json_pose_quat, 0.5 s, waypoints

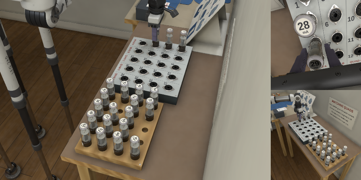R 634 244 100, 1 1 -100, -1 -100 -1, 42. Base. Camera 879 -885 861, -21 69 -69, 96 28 -1
{"arm": {"position": [0.634, 0.244, 0.100], "rotation": [0.003, -1.000, 0.007, -0.004], "gripper": 0.042}, "base": [0.000, 0.000, 0.000]}

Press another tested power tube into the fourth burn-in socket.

{"arm": {"position": [0.634, 0.243, 0.124], "rotation": [0.006, -1.000, 0.007, -0.003]}}
